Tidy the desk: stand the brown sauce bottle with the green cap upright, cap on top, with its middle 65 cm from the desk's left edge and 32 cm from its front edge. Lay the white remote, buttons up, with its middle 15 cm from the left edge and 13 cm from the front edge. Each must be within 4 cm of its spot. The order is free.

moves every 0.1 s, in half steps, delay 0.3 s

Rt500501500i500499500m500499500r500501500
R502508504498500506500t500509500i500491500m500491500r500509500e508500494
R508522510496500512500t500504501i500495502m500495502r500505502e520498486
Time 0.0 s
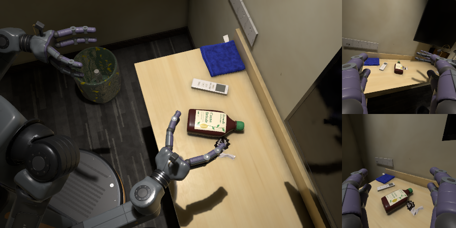C566 R522754346561507579579503439151t522413676i522587676m478587676r478413676e385766253 L428736412599507488490477403151t522588676i522412676m478412676r478588676e293795371

R512534518494502520500t500513504i500481505m500481505r500519505e538494472
R516542524492504528500t500502499i500497499m500497499r500503499e554490462
R516542526488504532500t500500499i500501498m500501498r500499498e572484454
R516538528488504532500t500497497i500505496m500505496r500495496e582484458
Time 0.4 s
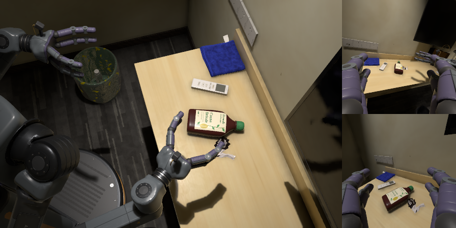C566 R523758347561512579578507438144t522418677i522581677m478581677r478419677e387765252 L428736412599507488490477403151t522588676i522412676m478412676r478588676e293795371

R516536528486504532500t500500499i500501499m500501499r500499499e590486461
R514532528484506532500t500513502i500481503m500481503r500519503e596488469
R514528528484508532500t500503500i500499500m500499500r500501500e600494481
R514526528484508532500t500499500
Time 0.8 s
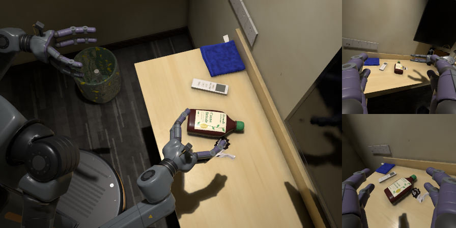C566 R527768353558532575573520435138t522421676i522578676m478578676r478422676e402763243 L428736412599507488490477403151t522588676i522412676m478412676r478588676e293795371

R514524528482510532500
R514522528482510532500
R512520528482510530500
R512518528480512530500
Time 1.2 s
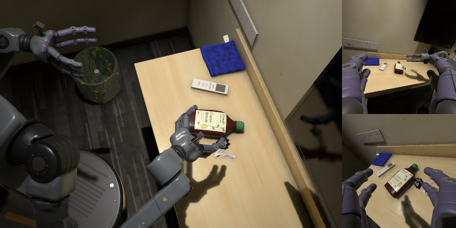C566 R530775359551554567564528428130t522425677i522574677m478574677r478426677e423762239 L428737412599507488490477403151t522588676i522412676m478412676r478588676e293795371

R510516528480512530500
R510516528482512528500
R512516526482512528500
R512516526480514528500
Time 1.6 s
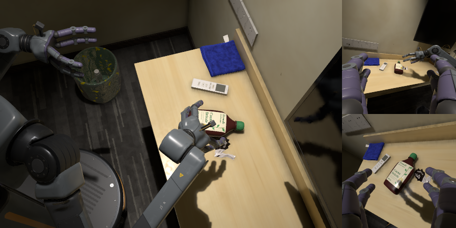C566 R533780365542573554550531419134t522423676i522576676m478576676r478424676e448761242 L428736412599507488490477403151t522588676i522412676m478412676r478588676e293795371

R510516526480514526500
R510516524482514526500
R510516522482516526500
R512516522482516526500
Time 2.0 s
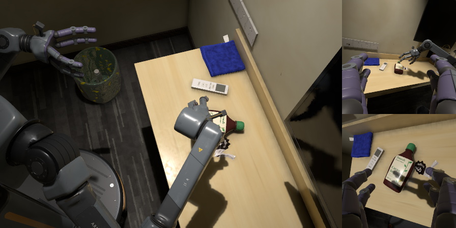C566 R535784370529588538535528410134t522423676i522576676m478576676r478424676e471754250 L428736412599507488490477403151t522588676i522412676m478412676r478588676e293795371

R512516524482516526500
R510518522482518524500
R510516520484518522500
R510514518488516522500
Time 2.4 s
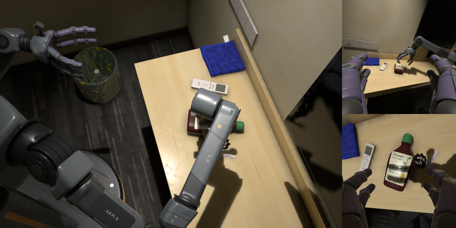C566 R537789375514596522518520404134t522423676i522576676m478576676r478424676e489742260 L428736412599507488490477403151t522588676i522412676m478412676r478588676e293795371

R510514514488514520500
R510514512488514518500
R510514512490516516500e522406560
R506514510492514514500
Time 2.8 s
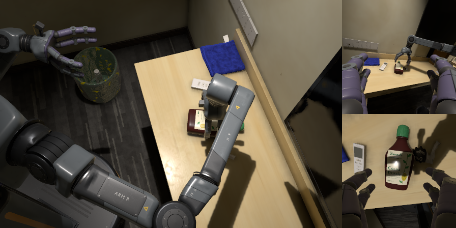C566 R539792379499600509502509400134t522423676i522576676m478576676r478424676e502723272 L428737412599507488490477403151t522588676i522412676m478412676r478588676e293795371

R504512508496508512500
R504504506498504506500
hold
hold
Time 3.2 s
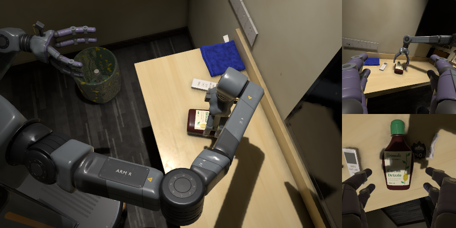C566 R541795380488599501491500400134t522423676i522576676m478576676r478424676e507702285 L428737412599507488490477403151t522588676i522412676m478412676r478588676e293795371

hold
R498524500
R500550502
R500562502
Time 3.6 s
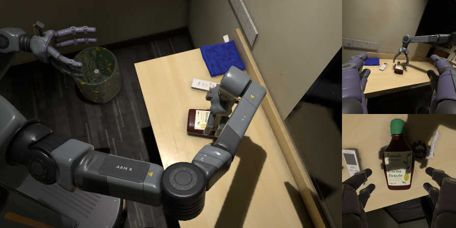C566 R541796381486599501489500401134t522423676i522576676m478576676r478424676e508699288 L428737412599507488490477403151t522588676i522412676m478412676r478588676e293795371

R500560502t500505500i500497500m500497500r500504500
R500550500t500506500i500496500m500496500
R500534500i500496500m500496500r500504500
R500518500i500496500m500496500r500504500
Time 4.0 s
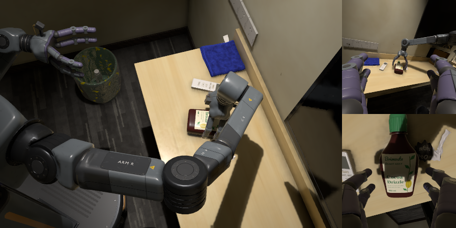C566 R541806381486599501490499401134t522423676i522576676m478576676r478424676e509699292 L428737412599507488490477403151t522588676i522412676m478412676r478588676e293795371

Rt500501500
Rt500501500
Rt500503500i500492501m500492501r500508501
Rt500501500i500497500m500497500r500503500
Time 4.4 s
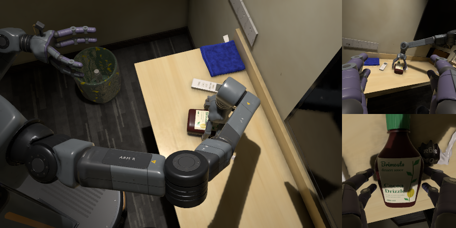C566 R541813381486599501490499401123t522429676i522571676m478571676r478429676e510699295 L428737412599507488490477403151t522588676i522412676m478412676r478588676e293795371

Rt500509500i500490500m500490500r500510500
Rt500510499i500490499m500490499r500510499
Rt500510500i500489500m500489500r500511500
R500498500t500499500i500498500m500498500r500502500
Rt500507501i500482500m500483500r500518500
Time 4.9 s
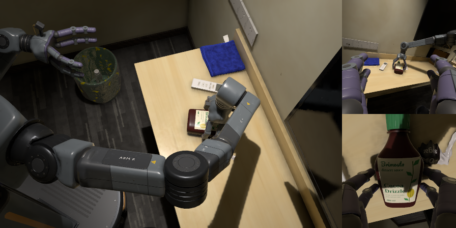C566 R541813381486599501490500401113t522432676i522565676m478565676r478435676e510699295 L428737412599507488490477403151t522588676i522412676m478412676r478588676e293795371

Rt500519500i500466498m500467498r500534497
R500496502t500527498i500458494m500458494r500543493
R500484502
R500466502i500461494m500462494
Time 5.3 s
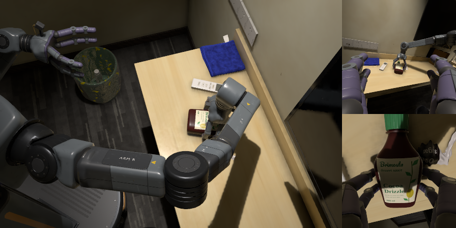C566 R541813381486599501490500401103t522438676i522561676m478560676r478440676e510699295 L428737412599507488490477403151t522588676i522412676m478412676r478588676e293795371

R498448500r500541494
R498436500
R500440500
R500452500
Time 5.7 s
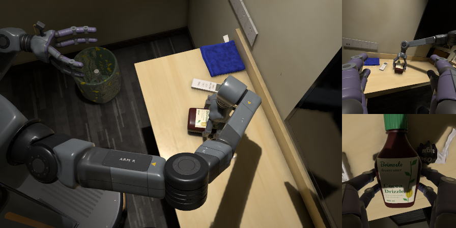C566 R541809381486599501490500401098t522440676i522557676m478556676r478442676e509699294 L428737412599507488490477403151t522588676i522412676m478412676r478588676e293795371

R498474500
hold
hold
R500494500
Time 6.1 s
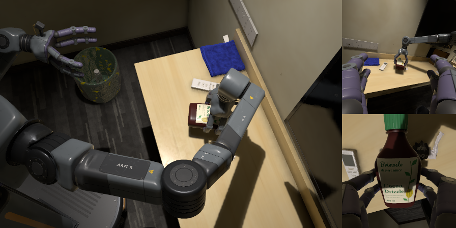C566 R541798381486599501489500401097t522441676i522557676m478556676r478442676e508698289 L428737412599507488490477403151t522588676i522412676m478412676r478588676e293795371

R502494498e500510494
R506494492502496494500e496520476
R512496482504490486500e492528462
R518492476506488482500
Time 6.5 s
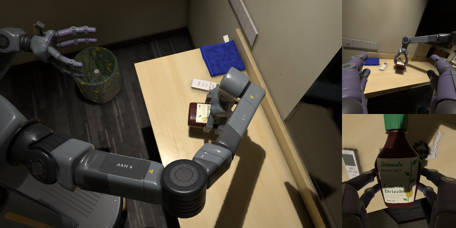C566 R541798381486599501490500401097t522441676i522557676m478556676r478442676e508698289 L428737412599507488490477403151t522588676i522412676m478412676r478588676e293795371

R518492474508488480500
R518492474508488480500e474606436
R520494472506488480500e468598446
R524492466506490478500e462584450
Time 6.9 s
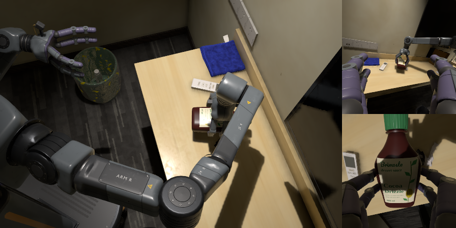C566 R545797377497600504497504400097t522441676i522557676m478556676r478442676e507705281 L428737412599507488490477403151t522588676i522412676m478412676r478588676e293795371

R524490462508490476500
R526488452508488472500
R530490446510488470500
R530490444510490470500
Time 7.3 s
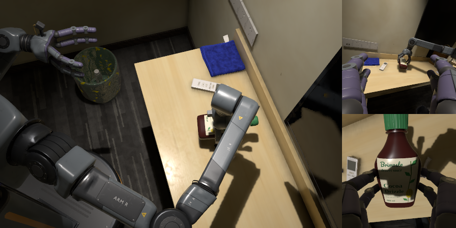C566 R550797371513599511507510401097t522441676i522557676m478556676r478442676e499728269 L428737412599507488490477403151t522588676i522412676m478412676r478588676e293795371

R530488444510490468500
R528488444510492468500
R528488444510494468500
R526488446510494466500
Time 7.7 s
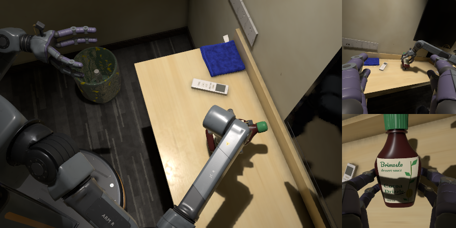C566 R558795359534592520518515403097t522441676i522557676m478556676r478442676e484745256 L428737412599507488490477403151t522588676i522412676m478412676r478588676e293795371

R526490446508496466500
R524492446508496468500
R522492450508496466500
R520492452508498466500e414542494
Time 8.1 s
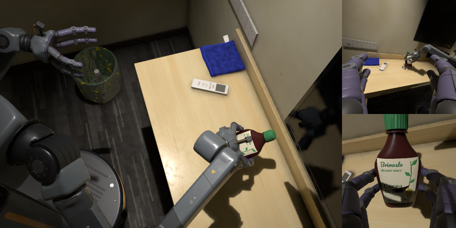C566 R565793347555578529527516405097t522441676i522557676m478557676r478442676e466754246 L428737412599507488490477403151t522588676i522412676m478412676r478588676e293795371

R520492456508500466500e416548506
R518496460508500466500
R514496464506502466500e436526506
R512498466504502468500e442530514
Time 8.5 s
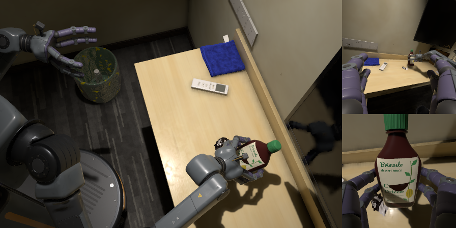C566 R572792336572560535533514407097t522441676i522557676m478557676r478442676e447761242 L428737412599507488490477403151t522588676i522412676m478412676r478588676e293795371

R510496474504502470500e450532520
R508498478502502474500e454536528
R506500482502502476500e460538532
R504500484502504476500e466532530
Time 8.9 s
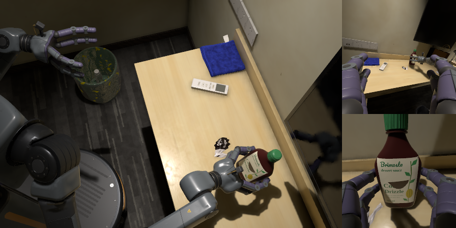C566 R576791328585539536535508407097t522441676i522557676m478557676r478442676e433768244 L428737412599507488490477403151t522588676i522412676m478412676r478588676e293795371

R504502486502504478500e472528528
R504506486500502480500e480522524
R504516490500502486500
R502528496
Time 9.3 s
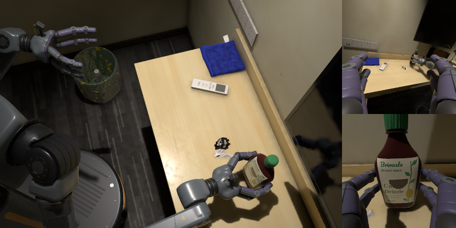C566 R577791324592521534534503406097t522441676i522557676m478557676r478442676e424775250 L428737412599507488490477403151t522588676i522412676m478412676r478588676e293795371

R500530500
R498522500
R498512500
hold
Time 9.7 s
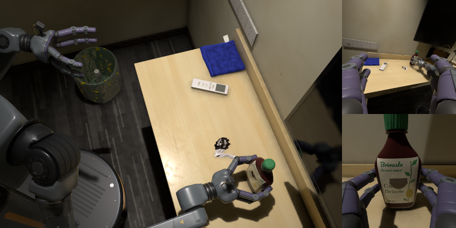C566 R578796322593514533534500406097t522441676i522557676m478556676r478442676e421778253 L428737412599507488490477403151t522588676i522412676m478412676r478588676e293795371

hold
hold
R498502500t500516500i500473498m500473498r500529498
Rt500505500i500492500m500492500r500509500
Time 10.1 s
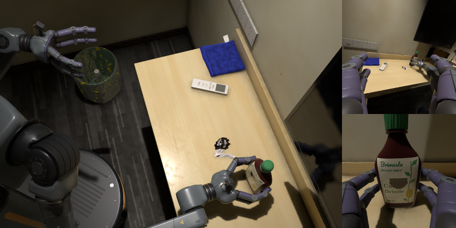C566 R578798322593514533533500406097t522441676i522557676m478557676r478442676e422778254 L428737412599507488490477403151t522588676i522412676m478412676r478588676e293795371

Rt500499500i500501500m500501500r500499500
Rt500498500i500502500m500502500r500498500
Rt500497500i500502500m500502500r500497500
Rt500496500i500502500m500503500r500496500
Rt500493500i500506500m500507500r500493500
Rt500496500i500506500m500507500
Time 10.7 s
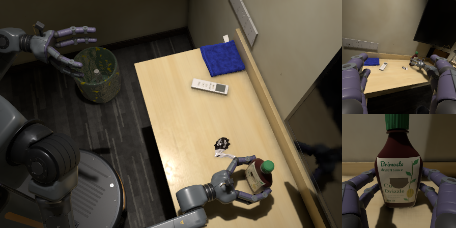C566 R578798322593514533533500406105t522438676i522562676m478561676r478439676e421778254 L428737412599507488490477403151t522588676i522412676m478412676r478588676e293795371

Ri500504500m500504500r500497500
Ri500501500
R496498498t500497500i500503500m500503500r500496500
R482496492t500488500i500511500m500512500r500488500
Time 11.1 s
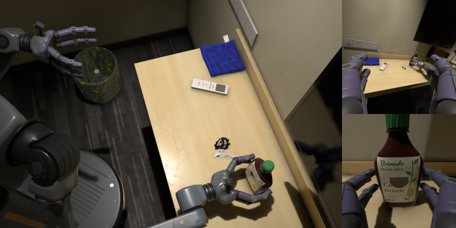C566 R578799322593514533534500406116t522432676i522568676m478567676r478433676e421778254 L428737412599507488490477403151t522588676i522412676m478412676r478588676e293795371

R462494486t500484501i500519500m500520500r500480500
R444488480
R434482476t500495500
R432472474t500495499
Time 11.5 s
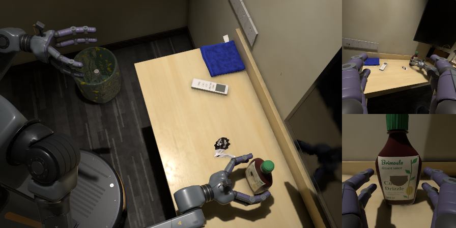C566 R575798321593514533533500406130t522425676i522575676m478575677r478425676e420778253 L428737412599507488490477403151t522588676i522412676m478412676r478588676e293795371

R434464476
R442464480t500497499
R450466482
R460470486
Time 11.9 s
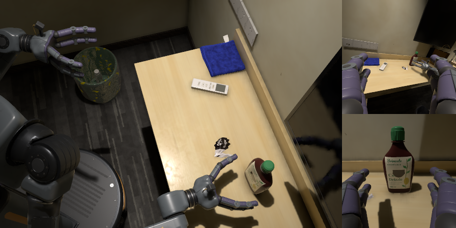C566 R561793316593514533533500406151t522414676i522587676m478588676r478412676e406771249 L428737412599507488490477403151t522588676i522412676m478412676r478588676e293795371

R472478490
R486490494
hold
hold
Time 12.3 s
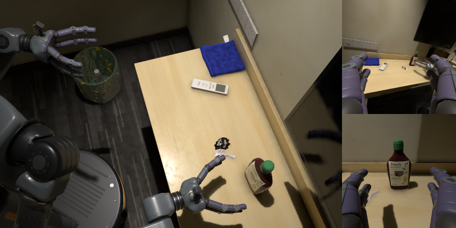C566 R550786312593514533533500406151t522413676i522587676m478588676r478412676e394762245 L428736412599507488490477403151t522588676i522412676m478412676r478588676e293795371

hold
hold
Le478490520
Le458480540
Le454476544
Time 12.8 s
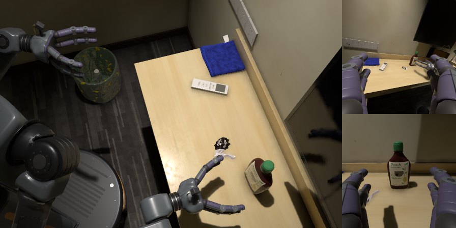C566 R549786312593514533533500406151t522413676i522587676m478588676r478412676e393760244 L428737412599507488490477403151t522588676i522412676m478412676r478588676e293795371

Le456474542
Le458472542
Le460470542
Le462468542
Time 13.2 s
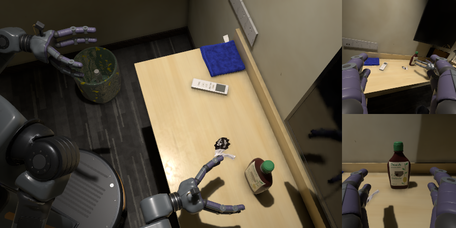C566 R549786312593514533534500406151t522413676i522587676m478588676r478412676e393759244 L428736412599507488490477403151t522588676i522412676m478412676r478588676e286792378

R500498500 Le464466540
Le466466540
Le468464538
Le470462538
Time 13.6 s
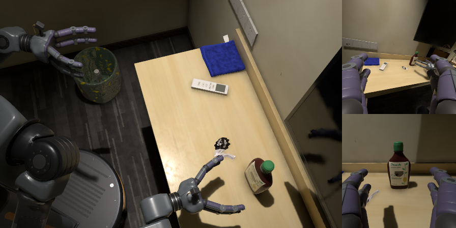C566 R549786312593514533534500406151t522413676i522587676m478588676r478412676e393760244 L428737412599507488490477403151t522588676i522412676m478412676r478588676e277785388

Le470460536
Le474460534
Le476460534
Le478458532
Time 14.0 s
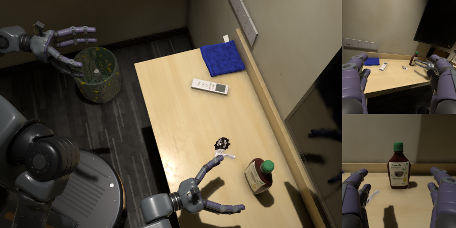C566 R549785312593514533534500406151t522413676i522587676m478588676r478412676e393760244 L428736412599507488490477403151t522588676i522412676m478412676r478588676e270777397

Le480458530
Le482460528
Le484462526
Le486464524
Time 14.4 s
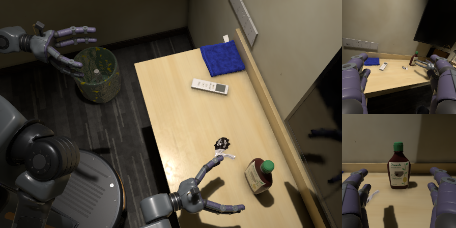C566 R549785312593514533534500406151t522413676i522587676m478588676r478412676e393759244 L428737412599507488490477403151t522588676i522412676m478412676r478588676e264768404

Le488464522
Le490466520
Le492468518
Le494472518
